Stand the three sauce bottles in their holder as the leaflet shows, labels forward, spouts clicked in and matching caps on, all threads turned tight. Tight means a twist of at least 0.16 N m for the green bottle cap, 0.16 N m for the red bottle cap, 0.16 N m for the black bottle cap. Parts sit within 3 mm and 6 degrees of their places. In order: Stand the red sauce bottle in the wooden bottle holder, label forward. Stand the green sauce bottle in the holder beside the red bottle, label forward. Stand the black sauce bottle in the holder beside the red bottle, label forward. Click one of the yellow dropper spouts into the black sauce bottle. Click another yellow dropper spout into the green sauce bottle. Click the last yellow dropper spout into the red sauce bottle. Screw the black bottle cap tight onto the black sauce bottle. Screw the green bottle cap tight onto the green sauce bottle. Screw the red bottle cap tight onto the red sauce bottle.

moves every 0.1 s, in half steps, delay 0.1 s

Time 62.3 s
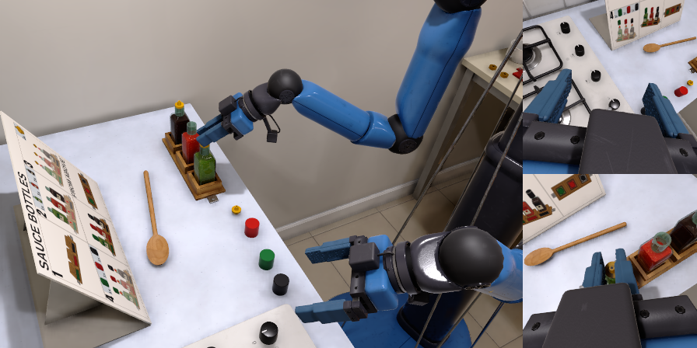C543 R480683469423564495494500600023e598675477 L529653354420557517520500598094e633665375

hold
R500500500
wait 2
R503474497
R505452487500496502500
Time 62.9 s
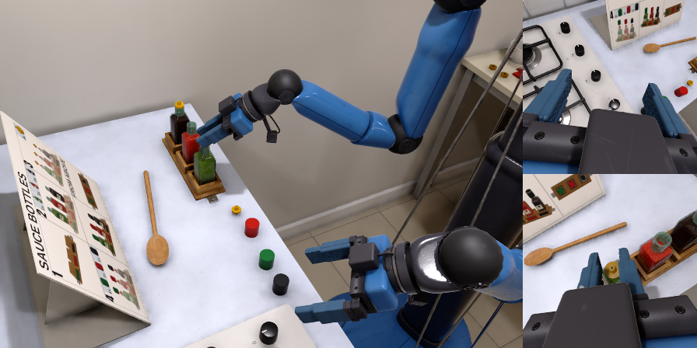C543 R480682469424564496494500600024e598675477 L528653354420557517520500598094e633665375

R517458459499488504500
R530478431499482504506
R535500416499476504500
R537518410499472506500
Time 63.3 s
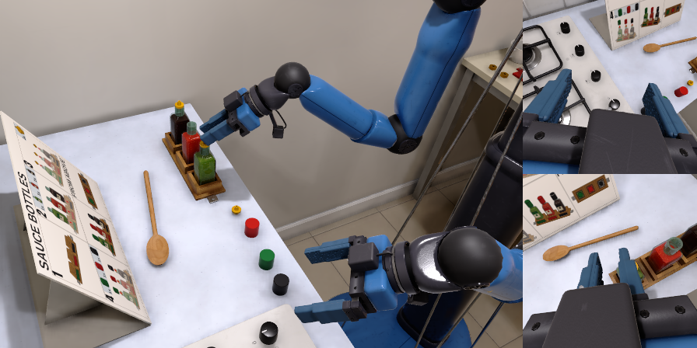C543 R484675458423562487484500599024e600675477 L528653354420557517520500598094e633665375

R539534410499470506500
R538542412499472504500
R538550412497476503500
R536554414497478503500
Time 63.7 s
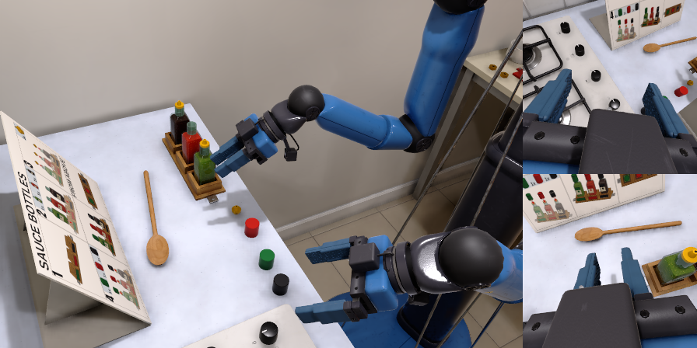C543 R492683438425559471464499593030e608675480 L529653354420557517520500598094e633665375

R531552425497482503500
R526542440498486502500
R516526467
R505510489500496500500
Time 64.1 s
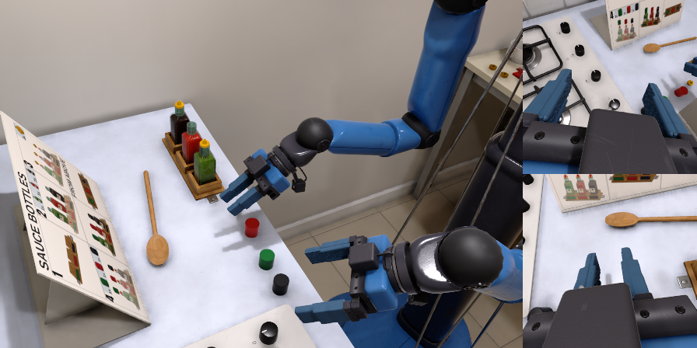C543 R498692424427558462454500589030e610675482 L528653354420557517520500598094e633665375

hold
hold
B499500499
B491499489
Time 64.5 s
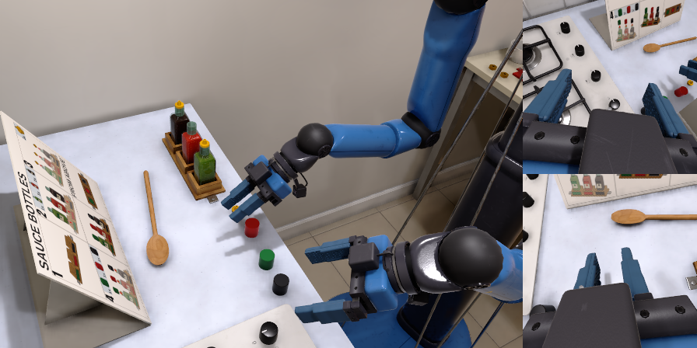C543 R499693423428558461452500588030e610675482 L528653354420557517520500598094e633665375

B478498472
B465498456
B458498447
B458498448
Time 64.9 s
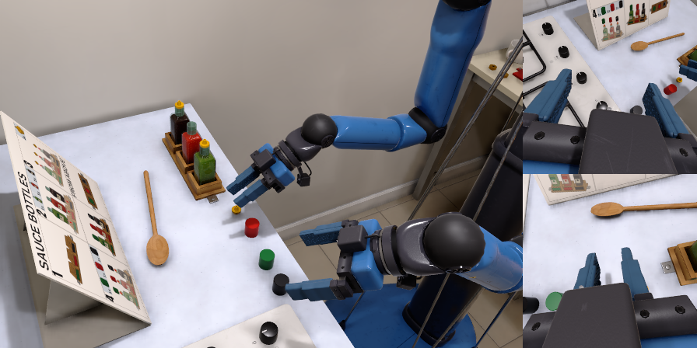C543 R502694439426558467459499591030e619675491 L526654368421557523528499596094e634665383

B466498457
B480499474
hold
hold
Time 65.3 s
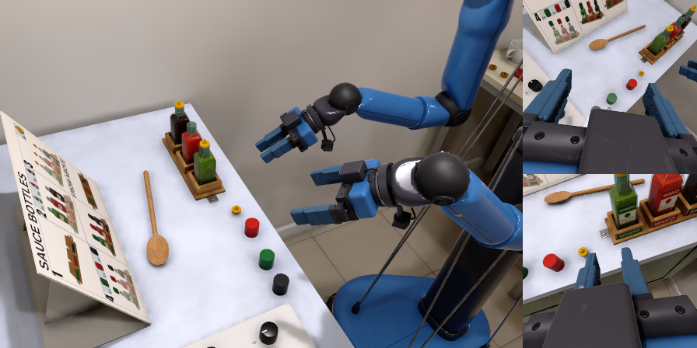C543 R516692471421557476471500596030e636675505 L532651398424557532540501592094e637665395

hold
hold
hold
hold
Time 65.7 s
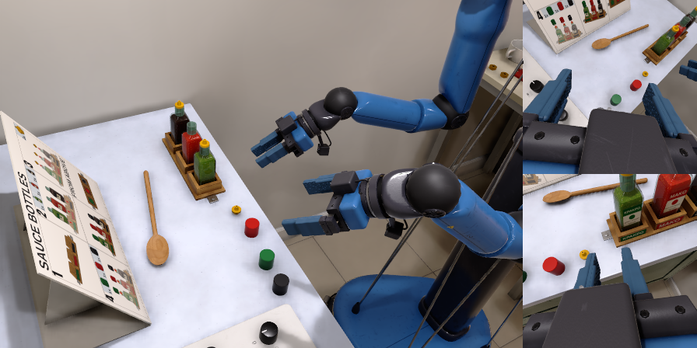C543 R513694468422558477471499596030e635675504 L528654394425557533540499592094e636665395

R506496502
hold
hold
hold
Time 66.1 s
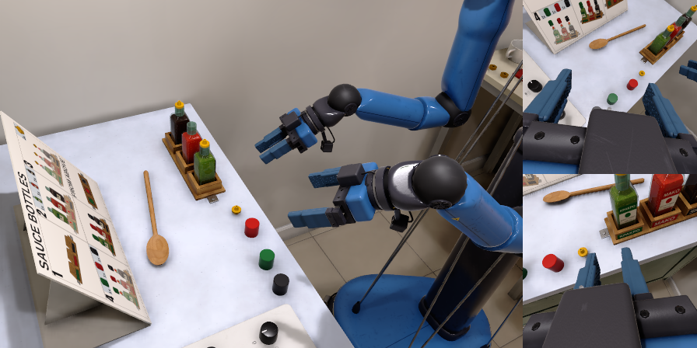C543 R515693470422557476471500596030e636675505 L530653396425557533540500592094e637665395

R494512468500492498500
R491522436500484496500
R483534422502480492500
R477542424504476490500
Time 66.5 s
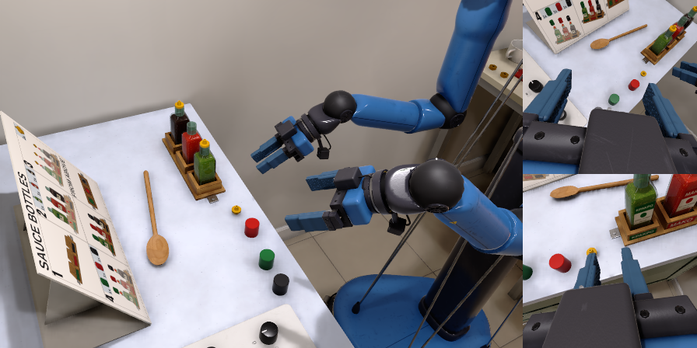C543 R513696462424559472466500594030e632675504 L529653395425557533540500592094e636665395

R473542444504482492500
R476536468502490496500
R486520488
R498504500
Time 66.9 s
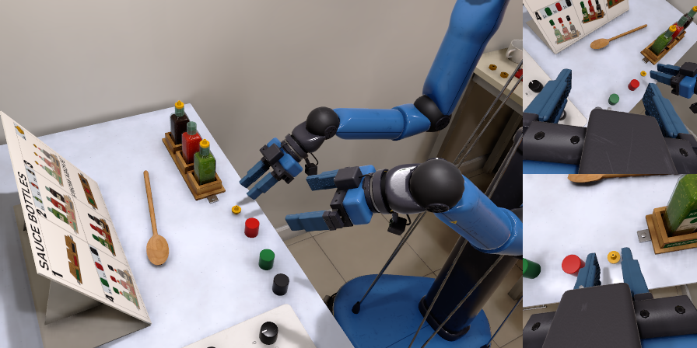C543 R507705449431564465454500589030e622675500 L529653395425557533540500592094e636665395

hold
hold
R500500500
hold
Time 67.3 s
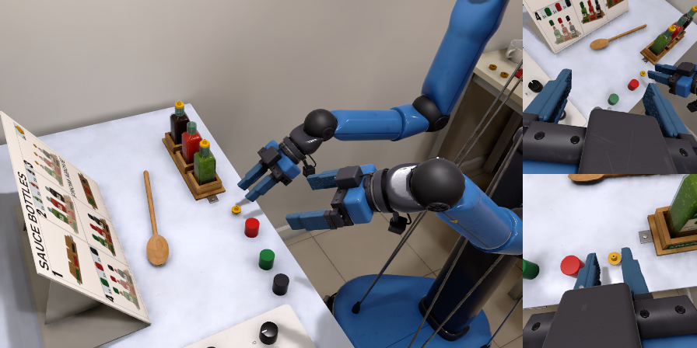C543 R507705449431563464454500589030e621675500 L530653396425557533540500592094e636665395

hold
R500500500
R500500500
hold
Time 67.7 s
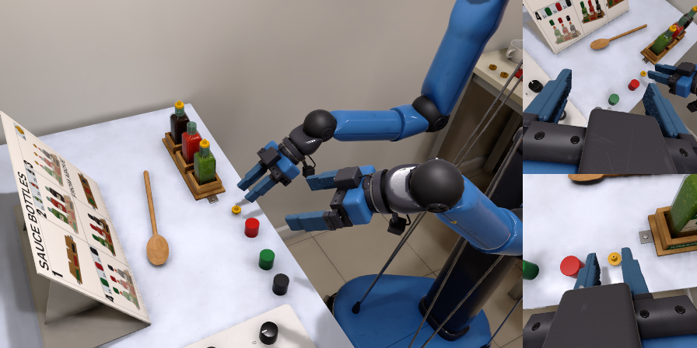C543 R507706449432564464454500589030e621675500 L529653395425557533540500592094e636665395

hold
hold
R486518496
R474536492
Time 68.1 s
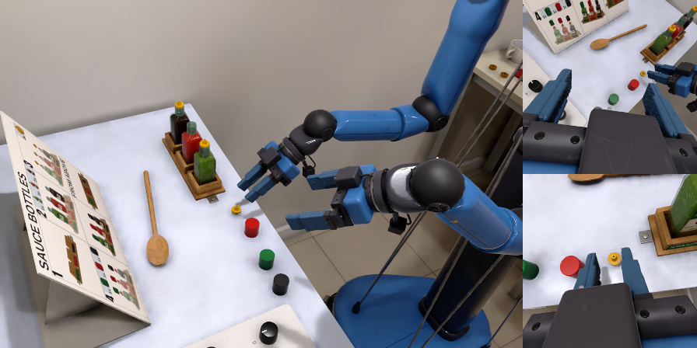C543 R507706449431563464454500589030e621675500 L529653395425557533540500592094e636665395

R472540488
R478534490
R488520494
hold
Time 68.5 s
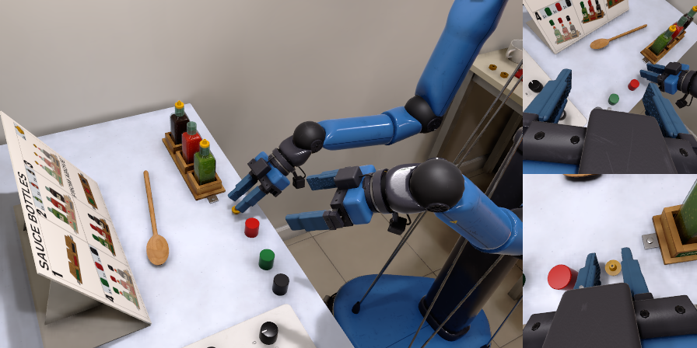C543 R501714447432563464454500589030e616675498 L529653395425557533540500592094e636665395

hold
R502498500500500502470
R500498500
hold
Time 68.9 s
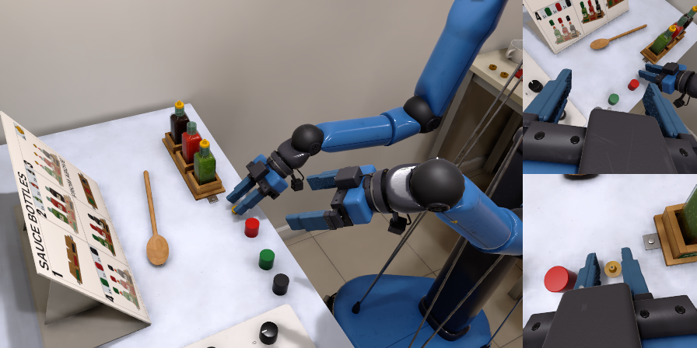C543 R501714446431563464454500589030e615675498 L529653395425557533540500592094e636665395

hold
hold
hold
hold
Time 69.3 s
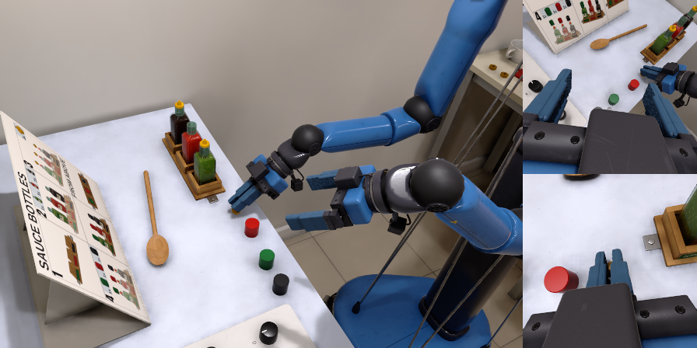C543 R501714446431563464454500589008e616675498 L529653395425557533540500592094e636665395

hold
hold
hold
R502498502
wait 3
R500466502
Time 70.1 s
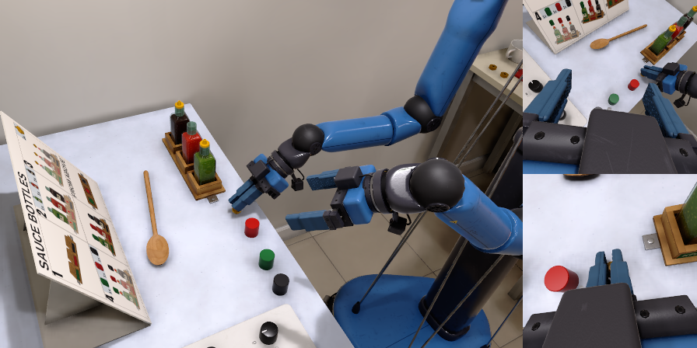C543 R501714447431563464454500589008e616675498 L529653395425557533540500592094e637665395

R496430506500502500500
R488408524500508498500
R477400544498512500500
R469402558500516500500
